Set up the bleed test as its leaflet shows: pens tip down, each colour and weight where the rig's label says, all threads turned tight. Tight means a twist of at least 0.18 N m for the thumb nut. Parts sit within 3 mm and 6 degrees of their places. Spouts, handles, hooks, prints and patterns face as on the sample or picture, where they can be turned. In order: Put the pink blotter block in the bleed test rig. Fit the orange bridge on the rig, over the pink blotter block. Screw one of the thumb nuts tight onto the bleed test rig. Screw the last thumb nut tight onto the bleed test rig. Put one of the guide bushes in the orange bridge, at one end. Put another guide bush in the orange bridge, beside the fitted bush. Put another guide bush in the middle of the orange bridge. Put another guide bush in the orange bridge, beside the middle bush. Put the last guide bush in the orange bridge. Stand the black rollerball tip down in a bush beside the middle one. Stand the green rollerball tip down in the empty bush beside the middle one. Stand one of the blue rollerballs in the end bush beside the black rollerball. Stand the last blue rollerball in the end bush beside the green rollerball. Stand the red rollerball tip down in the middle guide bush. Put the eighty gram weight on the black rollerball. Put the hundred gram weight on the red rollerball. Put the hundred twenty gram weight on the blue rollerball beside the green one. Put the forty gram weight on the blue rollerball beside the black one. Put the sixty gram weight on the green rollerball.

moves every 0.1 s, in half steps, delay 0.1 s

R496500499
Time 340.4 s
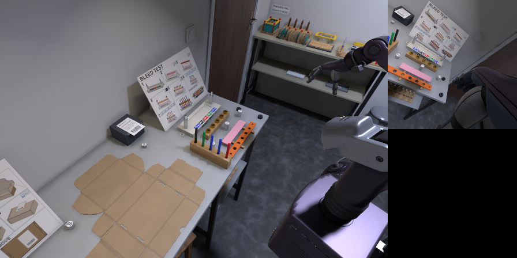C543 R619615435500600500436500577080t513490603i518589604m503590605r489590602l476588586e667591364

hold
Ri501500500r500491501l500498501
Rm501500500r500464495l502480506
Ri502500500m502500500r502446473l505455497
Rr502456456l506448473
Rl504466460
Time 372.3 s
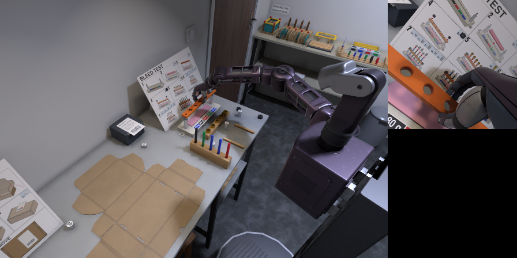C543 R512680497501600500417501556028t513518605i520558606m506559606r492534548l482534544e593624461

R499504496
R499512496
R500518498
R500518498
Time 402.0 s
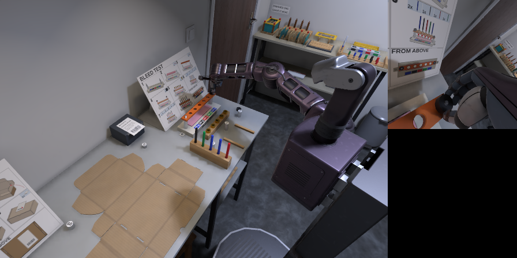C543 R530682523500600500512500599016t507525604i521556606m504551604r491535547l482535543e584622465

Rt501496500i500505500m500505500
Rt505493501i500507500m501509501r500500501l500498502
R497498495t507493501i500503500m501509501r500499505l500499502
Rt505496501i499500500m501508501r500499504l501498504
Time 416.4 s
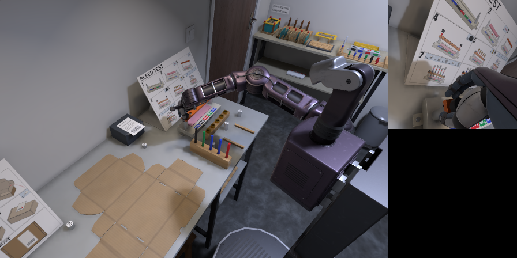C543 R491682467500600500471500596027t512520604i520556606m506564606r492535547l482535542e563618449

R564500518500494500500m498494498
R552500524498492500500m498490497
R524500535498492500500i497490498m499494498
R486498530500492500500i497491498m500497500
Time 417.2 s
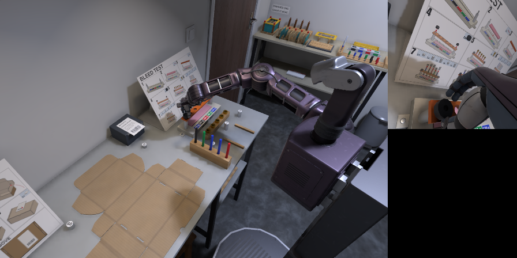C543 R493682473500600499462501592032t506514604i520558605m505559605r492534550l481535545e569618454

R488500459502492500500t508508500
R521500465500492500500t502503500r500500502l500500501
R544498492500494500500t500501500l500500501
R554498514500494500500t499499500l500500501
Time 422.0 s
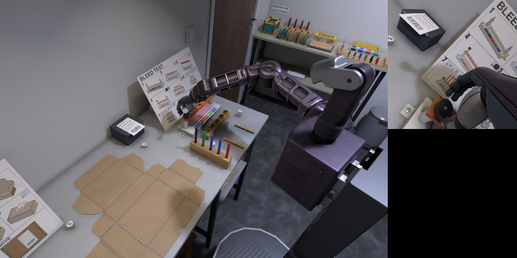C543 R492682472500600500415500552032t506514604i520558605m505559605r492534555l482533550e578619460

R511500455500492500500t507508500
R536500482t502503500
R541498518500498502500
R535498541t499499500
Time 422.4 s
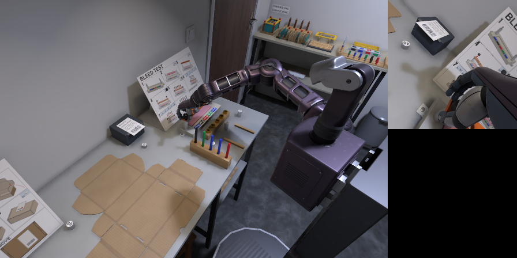C543 R494682465500600500412500548027t514520605i520559605m506561606r492534555l482533550e578617461

R534502555
R530502546m498490498
R523502527i498493499m499492498
Ri498491499m500498500
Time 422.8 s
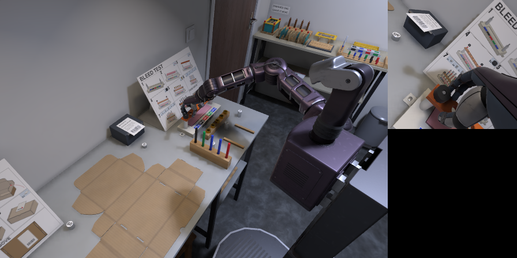C543 R500682474500600500412500548029t513520605i520564606m505559605r492534555l482533550e585617464

Ri499494499m500501500
Ri500499500
Ri501501500
hold
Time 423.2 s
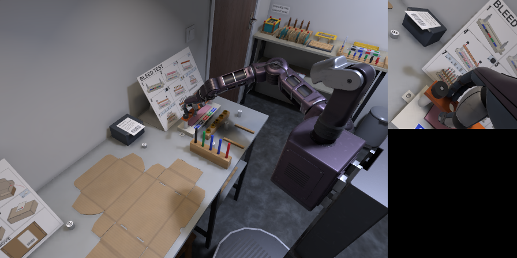C543 R500683475500600500412500548026t513519605i519557605m505559605r492534555l482533550e585617465

R489498502
R469498512i501502501
R458500504
R462500476500498500500i500501500
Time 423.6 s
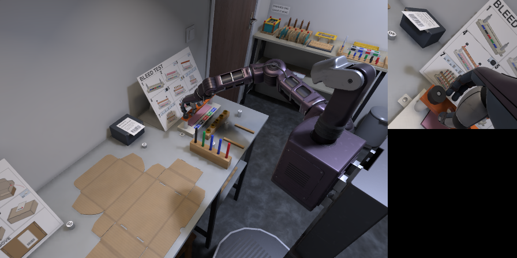C543 R497682477500600500412500548027t513519605i520559605m505559605r492534555l482533550e583618464

R468498453i499499500
R472496444500498500500e470486478
R484496444500498500500t507505500e482486486
R511498453502496500500t507508499e512478502
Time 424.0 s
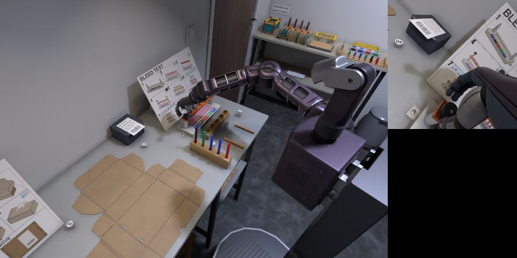C543 R491682469500600500412500547031t510515605i520559606m505559605r492534555l482533550e577619460

R536500484t502503499
R541498522
R532500543498498500500t499499500
R532502557
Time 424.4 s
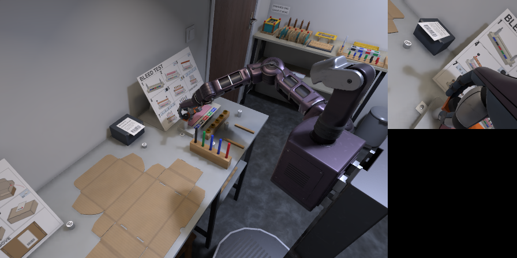C543 R496682467499600500410499545029t514520604i520559606m507566606r492534555l482533550e580616461

R518502552500498500500m498490498
R492500539i499493499m499493499
R468498510500498500500i499494499m500499500
R460498474500498498500i500499499
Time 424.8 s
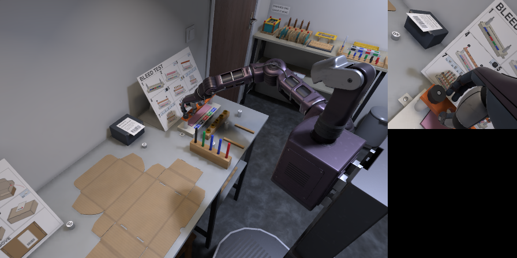C543 R497682477499600500410499543026t513520604i520559606m505558605r492534555l482533550e583618464

R467500451
R472498444502498500500i500501500
R488498445
R517500456500498500500t506508500
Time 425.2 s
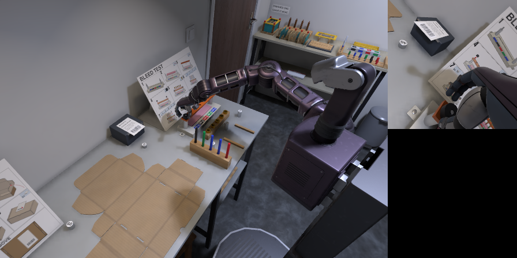C543 R491682468500600500409500542031t510515604i520559605m505559605r492534555l482533550e577619460

R537500487500498500500t502503500
R539498522t500501500
R530498544500496500500
R529500559t499499500
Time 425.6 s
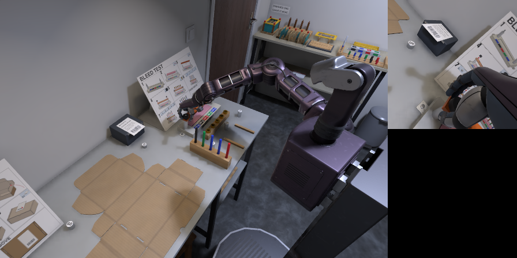C543 R496682467500600500408500540030t513520604i520559605m507566607r492534555l482533550e581616462

R516502554m498490498
R488502540500500500500i498493499m499492498
R466498510500498500500i499493499m500498500
R463498472i500498500m500501500e465502481
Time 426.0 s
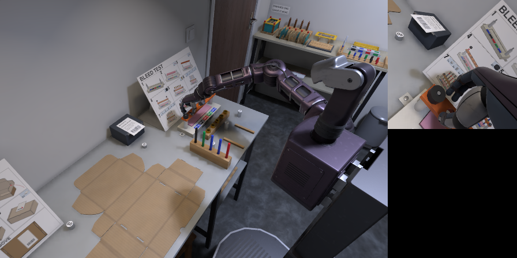C543 R497683477500600500408500539026t513519604i520559605m505557605r492534555l482533550e583619464

R469498449502498500500i500500501e473490483
R477498441i500501500e477486483
R491498443500496502500t507505500e490482490
R516500458t507508500e513480505
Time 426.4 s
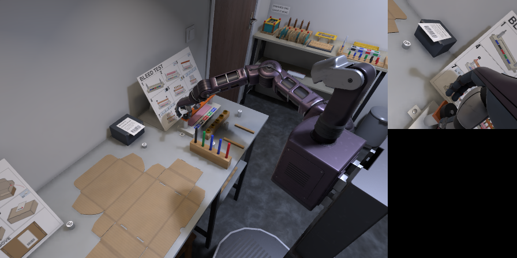C543 R491682468500600500407500538031t510515605i520559605m505559605r492534555l482533550e578618460

R537500489500498500500t502503500
R538500524
R528498546500498500500t499499500
R525500560500498498500
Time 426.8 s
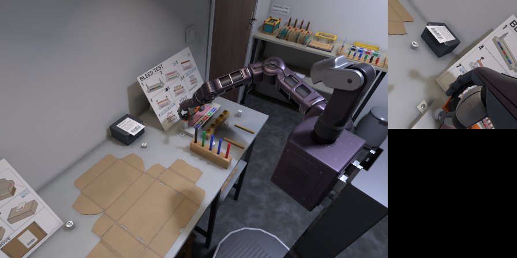C543 R496682467499600500407499535029t514520604i520559605m507566606r492534555l482533550e581616462

R514502556m498490498
R487500544500500498500m499492498
R468498510500498500500i499493499m500498500
R465500471i500498500m500501501
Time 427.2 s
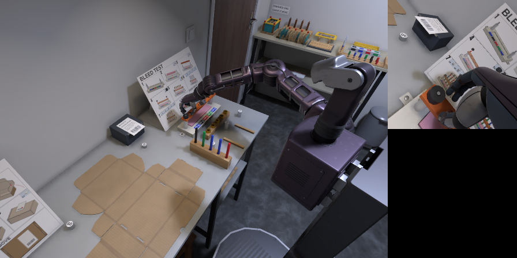C543 R496682477500600500406500534026t513519604i520560605m505557604r492534555l482533550e583619464

R472498446500498500500
R477498439i500501500
R492496444500498502500t506505500i500501500
R518498459502498500500t506508500
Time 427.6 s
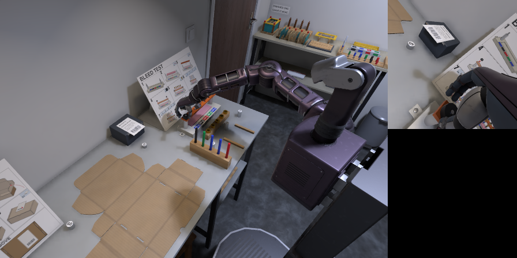C543 R491683468500600500406500533030t510516605i520559605m505559606r492534555l482533550e578619461

R536500491500498500500t502503500
R529498528e526494513
R511498541t499499500
R498498532
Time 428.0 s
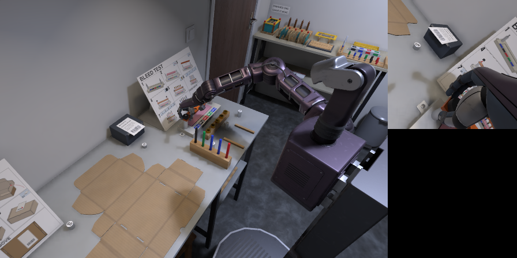C543 R495682468500600500405500531028t514520605i520559605m506564607r492534555l482533550e581616462

R496498511t499505500i500496500m500496498
R496496499i500501500m500499499
Rt500505500i500501500
R498498498t500503499i499497500m500498500
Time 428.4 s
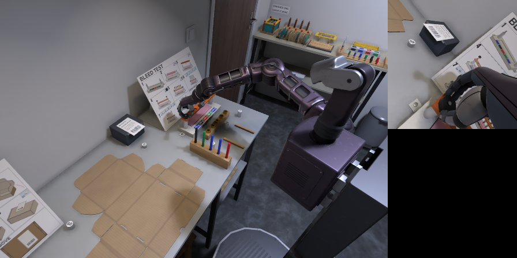C543 R495682471500600500405500532024t512523605i520559605m505560605r492534555l482533550e581617462

Rt501512496i499492498m500494498r500500499l501500499
Rt502520493i499489497m500490497r500500497l501500498
Rt502522492i499489497m500490497
Rt503522492l500500498
Rt503523492r500500498l500500498
Rt503523491i498489497m499490496r500500498
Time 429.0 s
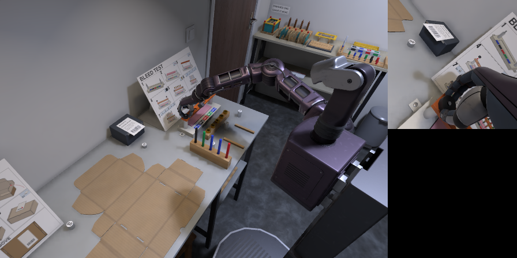C543 R495682471500600500405500532020t512524604i520557605m506558605r492534552l482533548e581617462

R498498498502512500500t503524491r500500498l500500498
R498498498502534500500r500500498
R498498498500552500500t504527489i498487496m500489496r500500498l500500498
R500498498500560500500t506529487i498486496m500487495r500500498e480500488
